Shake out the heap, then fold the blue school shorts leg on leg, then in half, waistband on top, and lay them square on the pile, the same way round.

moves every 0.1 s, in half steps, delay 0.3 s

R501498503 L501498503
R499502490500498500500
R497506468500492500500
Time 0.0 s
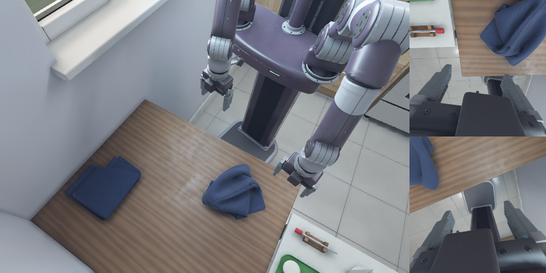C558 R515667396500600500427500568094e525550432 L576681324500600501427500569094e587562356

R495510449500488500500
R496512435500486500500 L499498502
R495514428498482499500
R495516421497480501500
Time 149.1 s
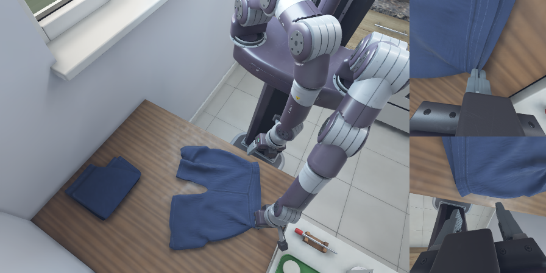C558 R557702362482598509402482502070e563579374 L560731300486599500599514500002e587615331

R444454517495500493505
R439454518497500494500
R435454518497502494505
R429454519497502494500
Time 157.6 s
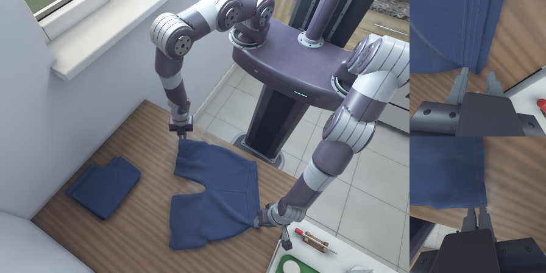C558 R483721389500600500400500495013e484595390 L562726300485599500599515500040e588611331

R503468490500476500504 L509462508502478497505
R505468487500474500500 L509464508502474497500
R504468484500474500505 L511466509504472498500
R504468484500476500500 L512468511504470498500
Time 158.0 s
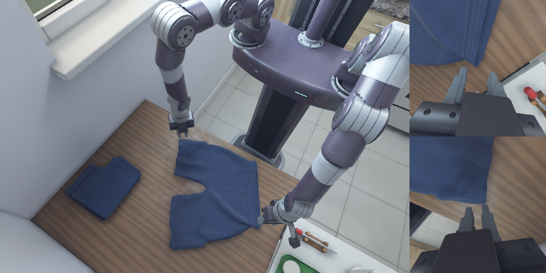C558 R483714387500600500403500478022e486588390 L564717300486599499599514506045e590601332

R505470482500476500505 L512468511502470497505
R506470478500476500500 L513468514502472497500
R506470478500476500505 L514468515502472497503
R507470476500476500500 L514468515504472498500
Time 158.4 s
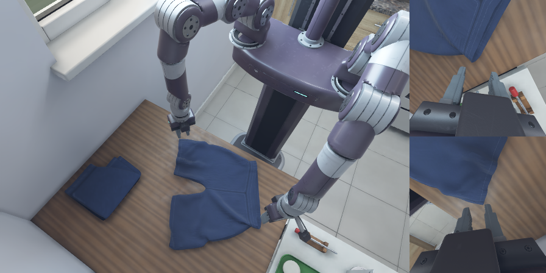C558 R484707384500600500408500460032e489581389 L566710302489599498596511527050e590593334

R509472475500476500505 L516468516503472499500
R509472473500476500500 L518470517502472497500
R508472470500476500504 L518470517502472497505
R507472467500476500500 L517470519504472498500
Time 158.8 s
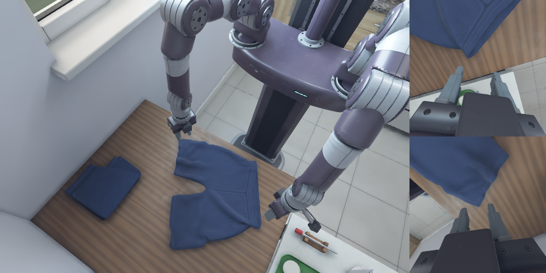C558 R485700378500600500418500443042e494574386 L569702305491600498587509549053e591584336

R508474466500476500505 L519472520504472498500
R509474464498476499500 L520472521502472497500
R510474462498474499505 L520472521502472497505
R509476459500474500500 L519472523502472497500
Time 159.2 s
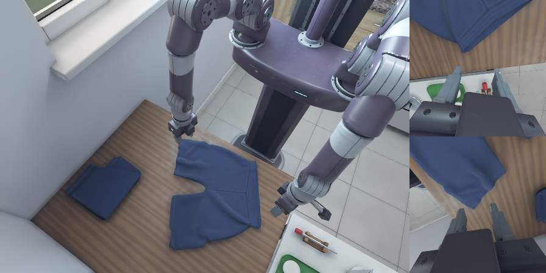C558 R487695372499600500428500430051e498571385 L572697309493600498577507564058e592579338

R510476458500476500505 L521474524502472497500
R510476458500476500500 L523476525504472498500
R510478455500476500505 L523476525504472498505
R511480453500476500500 L524476527502472497500
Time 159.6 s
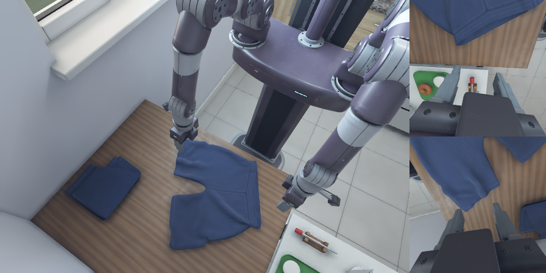C558 R489690363500600500443500418061e502568383 L576691313496600497562504579063e594572342

R511480453500476500504 L525478528502472497500
R512480451498476499500 L524478530504472498500
R511482453498478499500 L524480527504474498500
R505488471500486500500 L515488518501482498500
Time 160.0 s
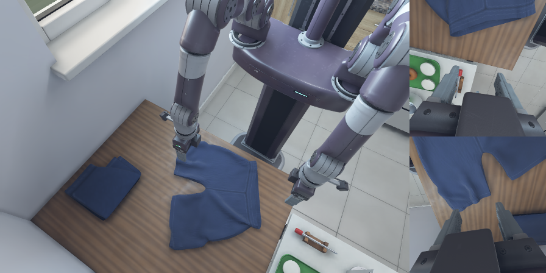C558 R491686353500600500458500409070e507566380 L581686318498600498544502590068e596567345

R503496490500494500500 L507496508501494498503
L500498504
L499498502500500500500
hold
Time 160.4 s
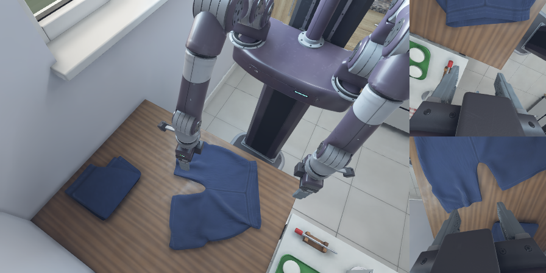C558 R493683345500600501470501405070e511567378 L585683323500600500529501596068e599562348

hold
hold
hold
B501500501
B506497505
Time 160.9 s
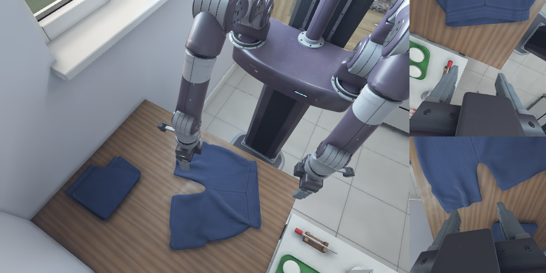C558 R493683345500600500471500404070e511567378 L584683323500600500529500596071e599562348

B517491513
B529485524
B540480533
B549476539
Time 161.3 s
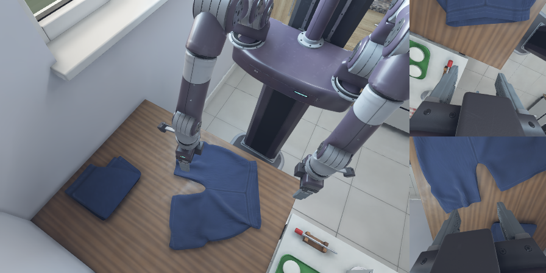C558 R493683343500600500471500404070e510567377 L585683322500600500528500596071e598562348

B555473543
B557471546
B556472546
B553474542
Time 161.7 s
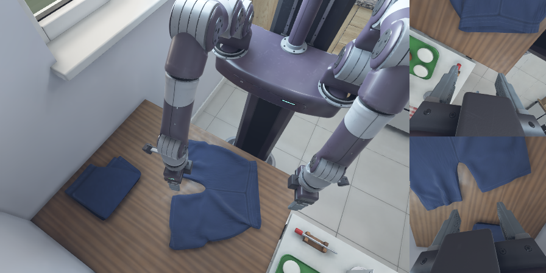C558 R482683321500600500483500402070e496567355 L576683310500600500517500599071e587563337

B547477537
B538481531
B527486523
B514492512
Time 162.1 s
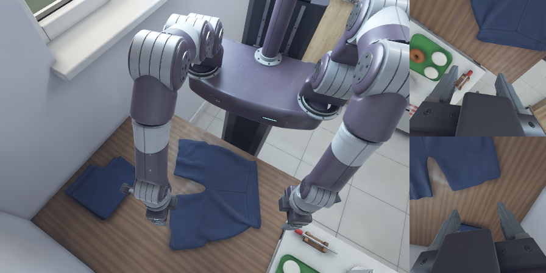C558 R474683295500600500495500400070e483567332 L568683296500600500505500600071e576562325

hold
hold
hold
hold
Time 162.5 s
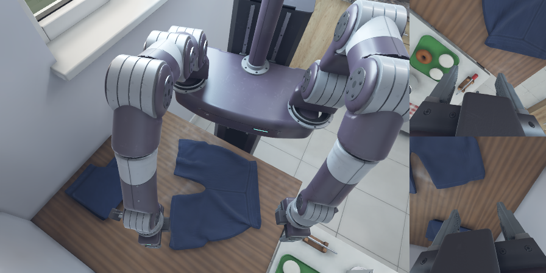C558 R472683286500600500500500400070e480566324 L566683292500600500500500600071e573562321

hold
hold
hold
hold
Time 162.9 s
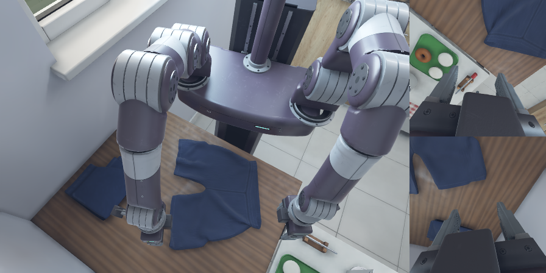C558 R473683287500600500500500400070e480567324 L567683292500600500500500600071e573563321

hold
hold
R503516499 L495516504500500500497
R506534494500500500497 L492534507500500500495
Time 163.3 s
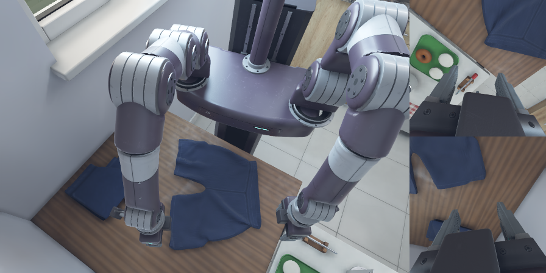C558 R473683287500600500499500400070e480567324 L567683292500600500500500600071e573562321

R508550493 L490548510
R511556493500500500500 L489556512502502501497
R511562493502500501500 L488562514
R512566491502502501495 L485566514500500500496
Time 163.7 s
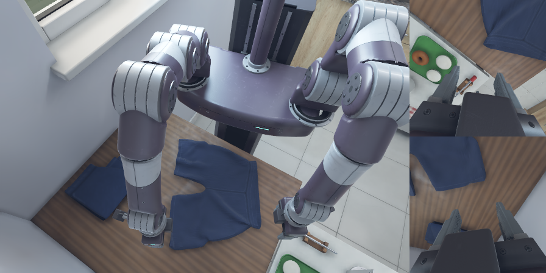C558 R474689286500600501499501400067e480572321 L565690293500600500500500600066e571567318

R512570491 L485570514500500500500
R513572489 L484572516
R513572489500500500500 L485570514502502501500
R512570491501500498496 L485568514502502501495
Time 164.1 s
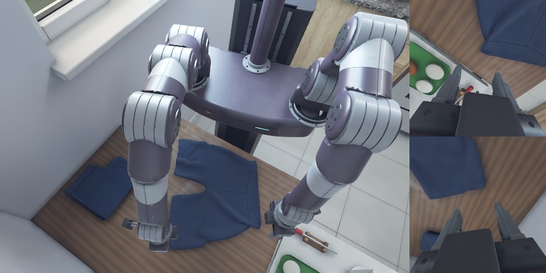C558 R476702284500600502499502400062e482582317 L563702295500600501501499600059e568576314

R511564493 L486564513
R511560493 L486560513500500500500
R508550493 L489550512
R507540495500502500500 L491538508
